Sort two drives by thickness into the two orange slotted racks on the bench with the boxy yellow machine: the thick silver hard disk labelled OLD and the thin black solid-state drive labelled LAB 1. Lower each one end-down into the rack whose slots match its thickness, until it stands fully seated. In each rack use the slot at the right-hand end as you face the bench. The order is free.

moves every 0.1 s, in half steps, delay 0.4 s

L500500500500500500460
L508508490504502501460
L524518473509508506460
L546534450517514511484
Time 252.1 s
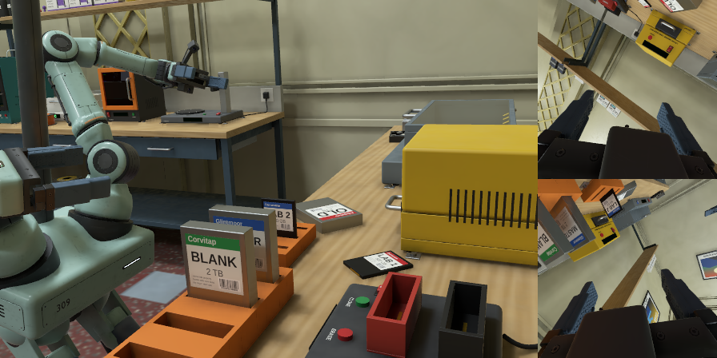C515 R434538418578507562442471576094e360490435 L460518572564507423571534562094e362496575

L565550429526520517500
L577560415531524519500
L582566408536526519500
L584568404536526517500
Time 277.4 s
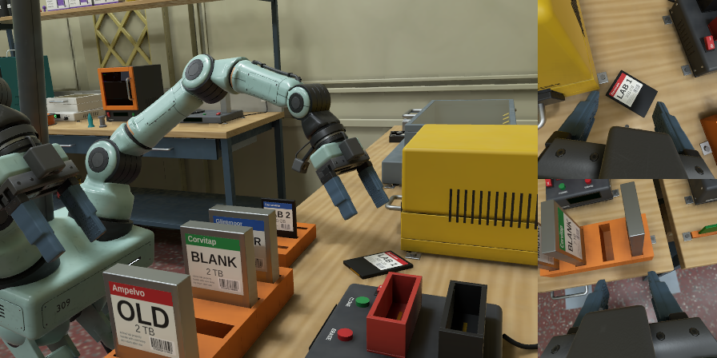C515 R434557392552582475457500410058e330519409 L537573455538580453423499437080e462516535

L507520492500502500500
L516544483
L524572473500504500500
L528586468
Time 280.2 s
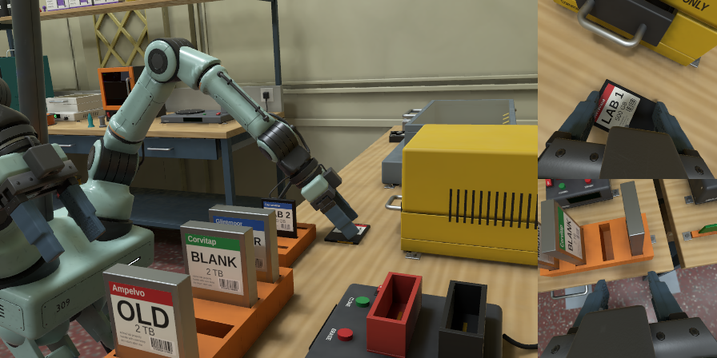C515 R434557392552582475457500410058e330519409 L536592488562578493489500401079e446504521

L507510552499444502500
L507510552500444500500
L508510551500446500500
L508510549502446501500
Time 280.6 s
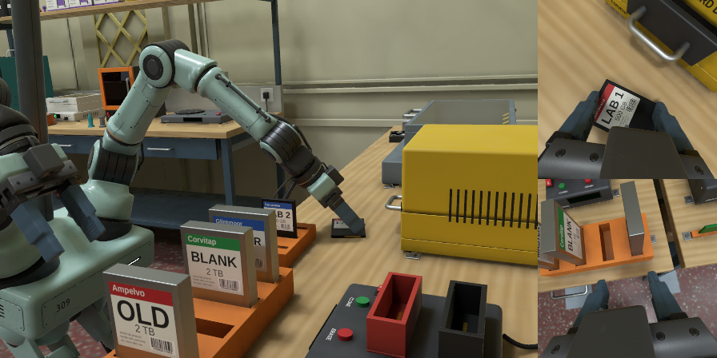C515 R434557392552582475457500410058e330519409 L537592495561578511518500402079e444505516

L508510549499446502500
L509510547499444502500
L508510544499444502500
L509510542499444502500
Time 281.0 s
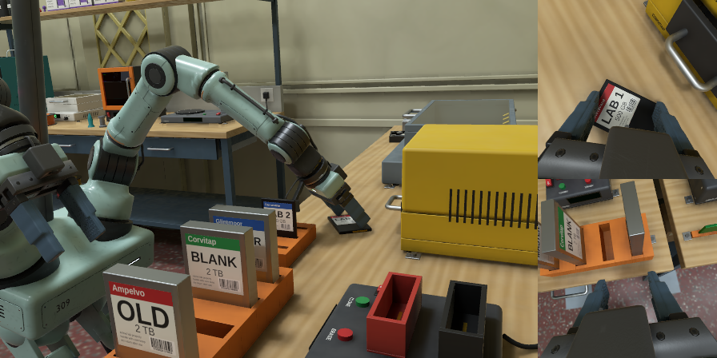C515 R434557392552582475457500410058e330519409 L539592503556578528544500410079e445509512

L509510542499446502500
L507510542500448500500
L507510537500452500500
L504506532500460500500
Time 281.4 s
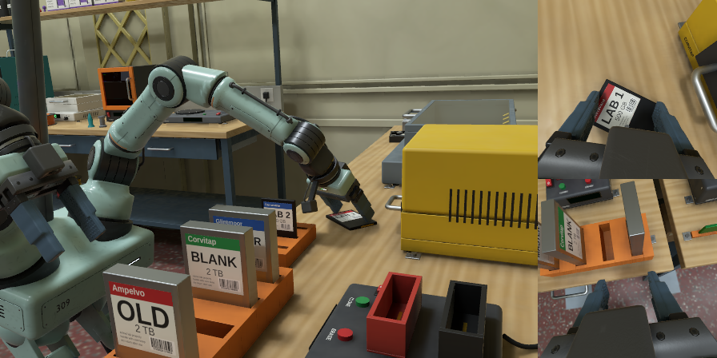C515 R434557392552582475457500410058e330519409 L540592509546578542568500427079e449515509

L504486521499472502500
L503462514500486500500
L496436511501506498500
L487422510501522496500
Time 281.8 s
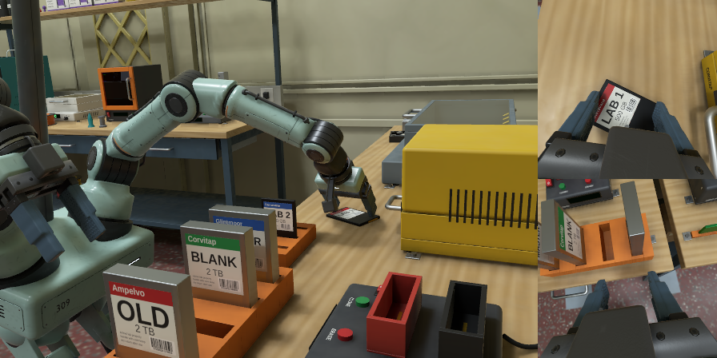C515 R434557392552582475457500410058e330519409 L541592515533578553585500448079e454522508

L484432513502536494500
R500500500 L486448514503544493500
L488468514504550491500
L490478513504552491500
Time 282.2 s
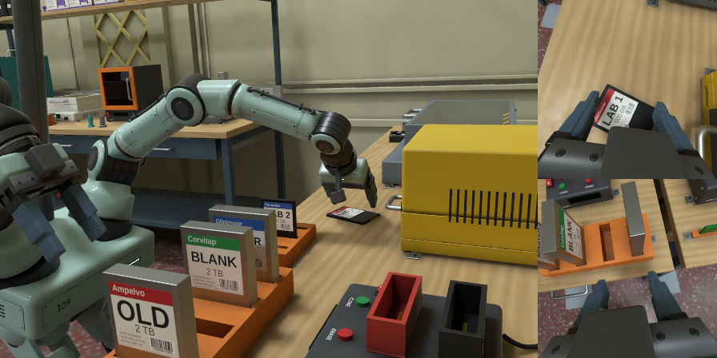C515 R435557393552582475457499410058e330519409 L542586517529578555588500453080e457524509

L490486513502552490500
L491488511502552490500
L492492510502552490500
L492494510502550490500
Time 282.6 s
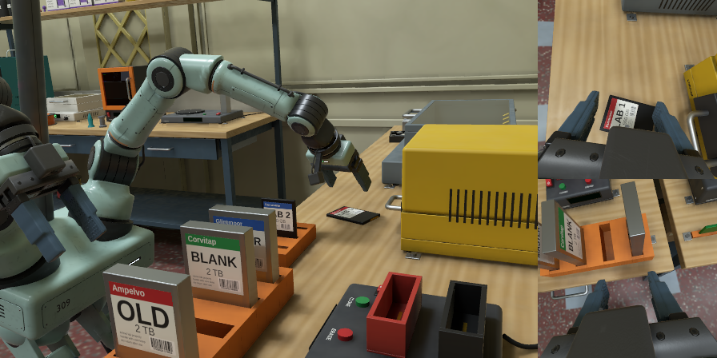C515 R435557392552582475457499410058e330519409 L540578519545576548575497434080e448510513

L492498510502550490500
L492500510502550490500
L492500510500552489500
L491502507500552489500
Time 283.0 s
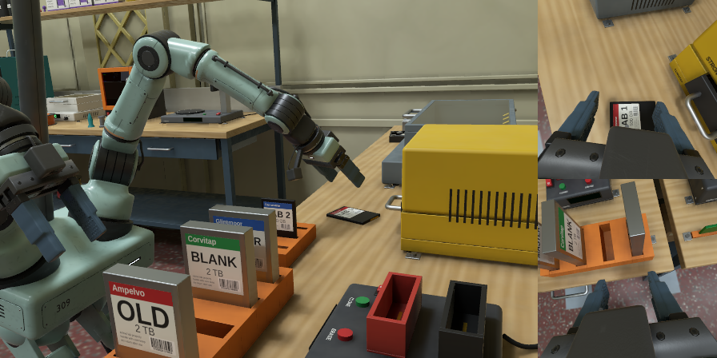C515 R435557392552582475457500410058e330519409 L538576521560572533553495415080e440500520

L490506509500552489500
L487506506501550492500e471528400
L487504506501550492500e485538399
L488498504500552489500
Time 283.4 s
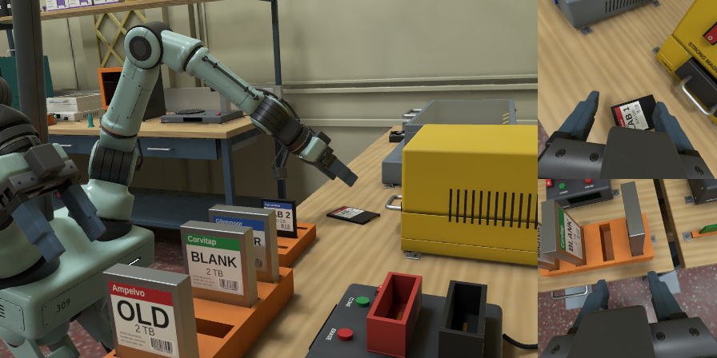C515 R434557392552582475457500410058e330519409 L537576523572568516528493404080e434495525

L489500506501552487500
L491500507499552487500
L489502506499552487500
L487504506499552487500e539502537
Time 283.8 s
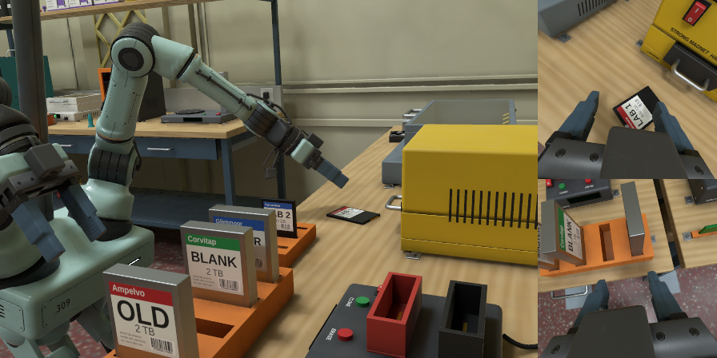C515 R434557392552582475457500410058e330519409 L535577524576565496500493400080e430497514

L485506505501550487500
L486506503501550487500
L484506502501550487500
L485504500499550487500
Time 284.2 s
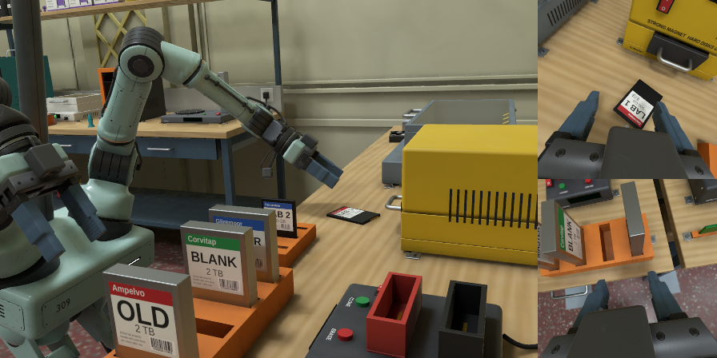C515 R434557392552582475457500410058e330519409 L534577525576559474472494404080e433500512

L484502498499542487500
L485498494498532488500
L490498494499520493500
L493498495
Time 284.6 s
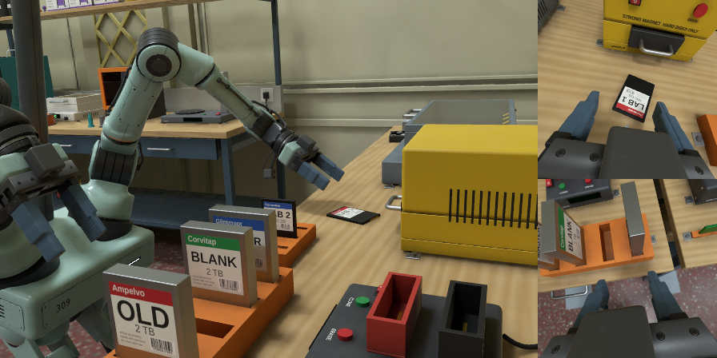C515 R434557392552582475457500410058e330519409 L531578526570555454447497415080e440501519

hold
hold
hold
L509518489502502501514e516518487
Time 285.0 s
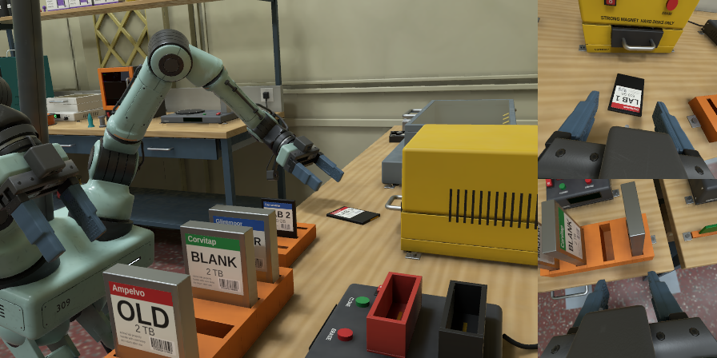C515 R434557392552582475457500410058e330519409 L529578525564550442433500426080e444501525

L519536480502506501500e532532480
L527554470e542546476
L530560469e544548477
L526558474e539546479
L522552478e533540483
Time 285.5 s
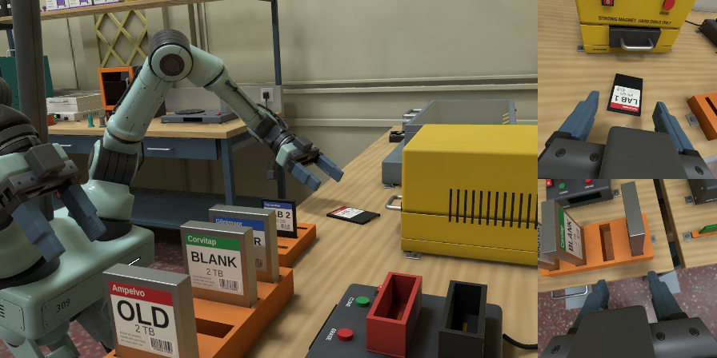C515 R434557392552582475457500410058e330519409 L529578525563550441432500427086e445502526

L514544486e525534486
L510536491
hold
L501512498
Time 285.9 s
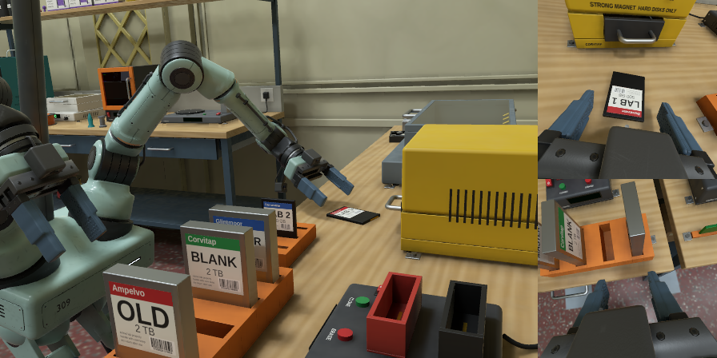C515 R434557392552582475457499410058e330519409 L533587520562551440430500429094e451509522

hold
hold
L501506498500500500460
L501506498502500501460
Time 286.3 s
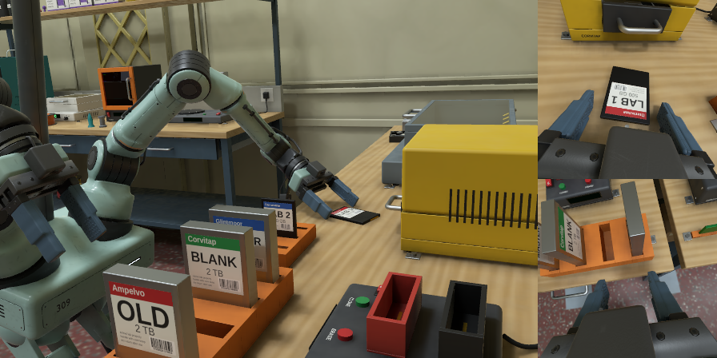C515 R434557392552582475457500410058e330519409 L535593518562551440430500429093e455513520

L501506498502500501460
L501506498502500501490
L501506498502500501490
L501506498502500501490
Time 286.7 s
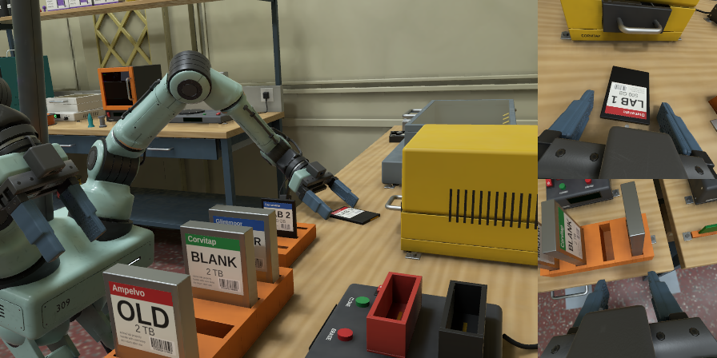C515 R434557392552582475457500410058e330519409 L535593518562550439430500429089e455513520

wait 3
Le500494511
Le498486525
L501504498e498480538
L501488498e487472538
L499466497501498503500e475462531
L487448484500490506500e450446517
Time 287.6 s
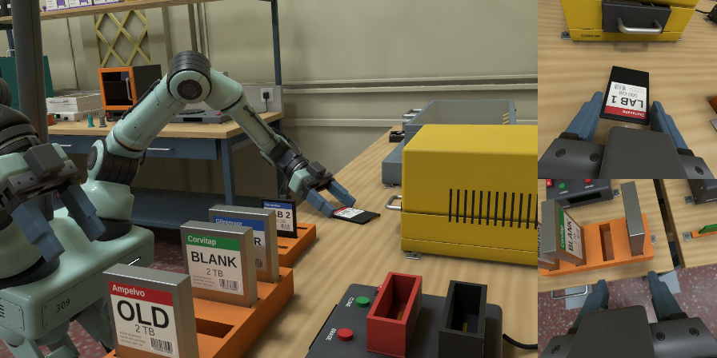C515 R434557393552582475457500410058e330519409 L535593518562550439430500429069e455513520

L470442468496478511500e428432503
L455450452493468519500e409428496
L446458442491460522500e402432493
L443460438490458526500e398438498
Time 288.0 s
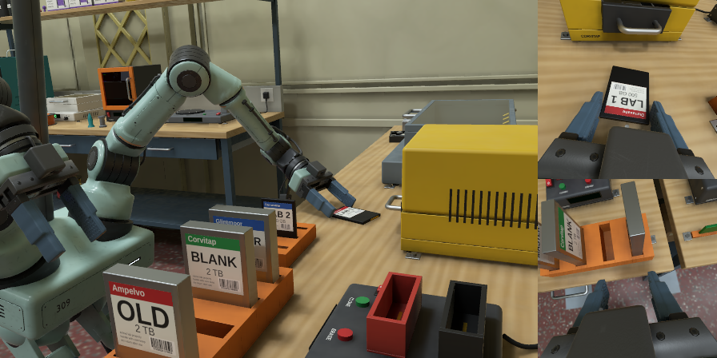C515 R435557392552582475457500410058e330519409 L536592518562551440430500428069e454509526

L441460438490458526500
L441456438489458528500
L442452436489458528500
L444448436487460527500
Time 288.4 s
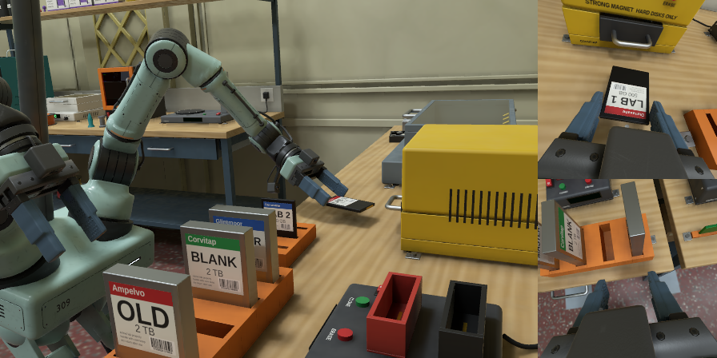C515 R435557392552582475457499410058e330519409 L530583512565554447441493419069e441499526

L446444435486460529500
L448440436484460528500
L449438434484460530500
L450436437484462530500
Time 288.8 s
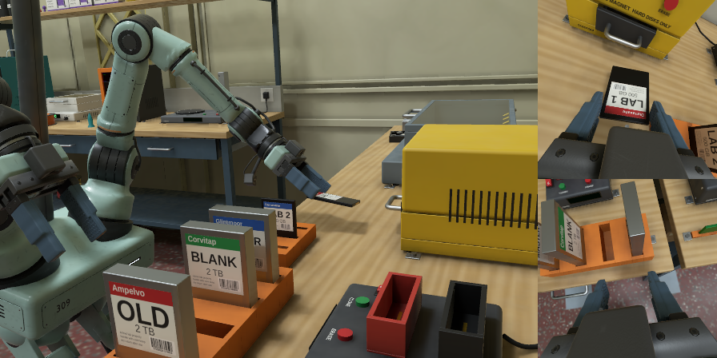C515 R434557392552582475457500410058e330519409 L521577502568562460463481409069e426490528

L450434437484464530500
L451434439483464532500
L453434440483464532500
L457436442482466534500
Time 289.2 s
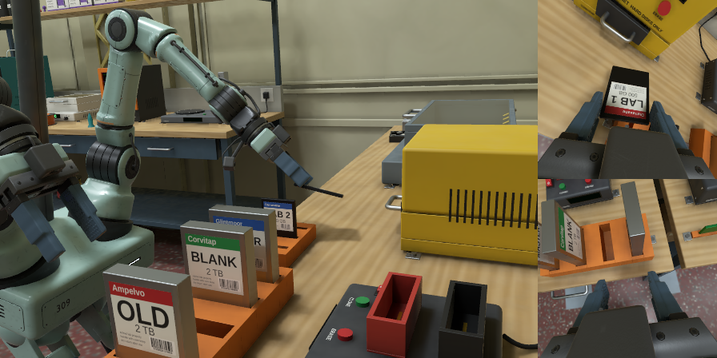C515 R434557393552582475457499410058e330519409 L513568492565569469488469406069e421486543

L461438441481468536500
L464442445480470535500
L466446445479470537500
L467452448479472537500
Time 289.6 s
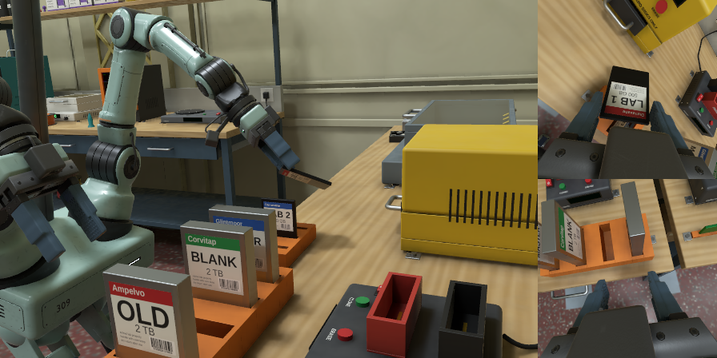C515 R434557393552582475457499410058e330519409 L505557483559577475513461409069e421486547

L472456452479472537500
L475466455480474539500
L479474461480474539500
L484484465480476539500
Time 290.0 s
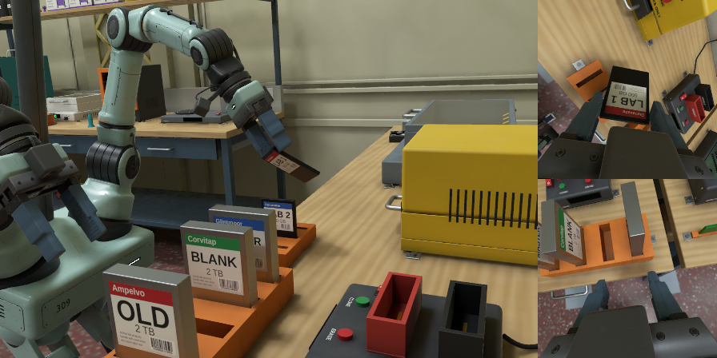C515 R434557392552582475457499410058e330519409 L499548474547585476536456417069e420486542

L487494469479478541500
L489506474481478542500
L493518480482480545500
L495530485484480545500
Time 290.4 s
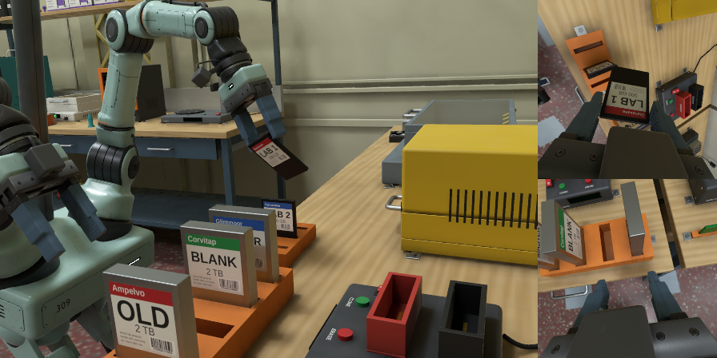C515 R434557392552582475457499410058e330519409 L495542467533590473557458429069e422487535

L497542490484482545500
L501556496486482546500
L504570500486484546500
L507582505488486547500
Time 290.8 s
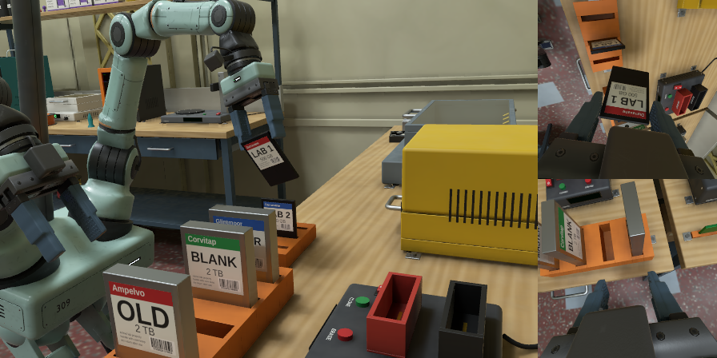C515 R434557392552582475457499410058e330519409 L493542462516593466574466441069e426490530

L507592509488488545500
L506590511492490536500
L505582509
L503558503498496510500
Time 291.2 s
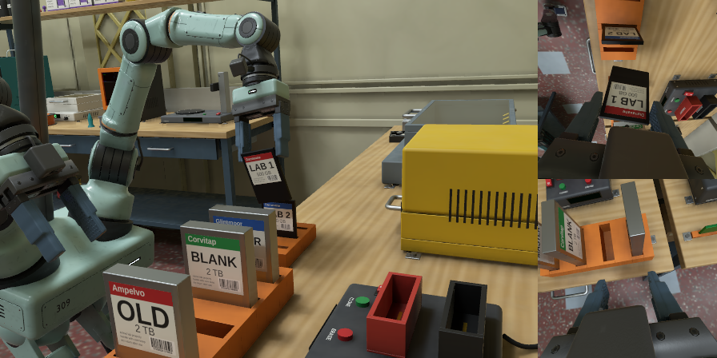C515 R434557392552582475457500410058e330519409 L493550461496591459585482451069e433494527

hold
L500514500
hold
hold
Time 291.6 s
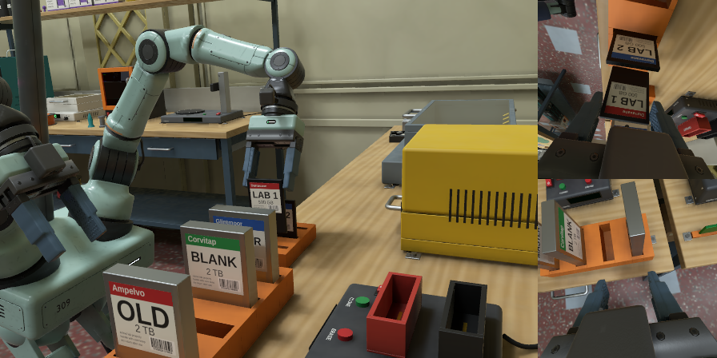C515 R435557392552582475457499410058e330519409 L494564462480587454590498457069e441499525

hold
hold
L499504502
L499508504
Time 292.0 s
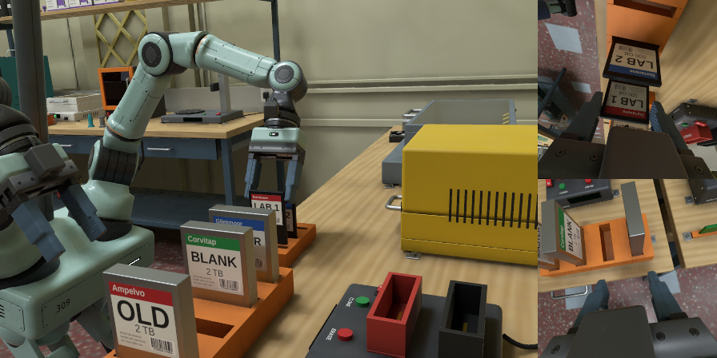C515 R435557392552582475457500410058e330519409 L494568463479586454591500458069e442500524

L499510504
L499512504
L499512502
L500514500
L500514500
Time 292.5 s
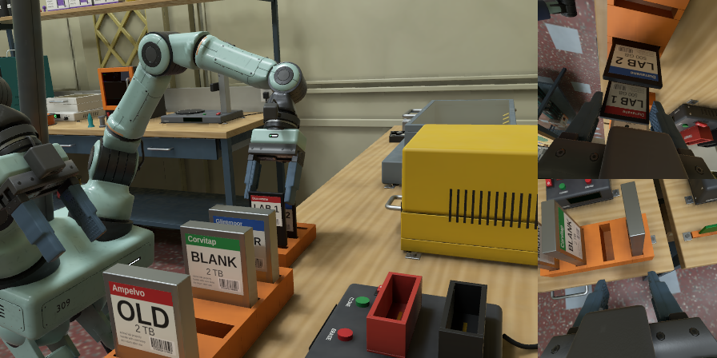C515 R434557392552582475457500410058e330519409 L494569463479586454591500458069e442500524

L500514500
L500514500
L500514500
L500514500
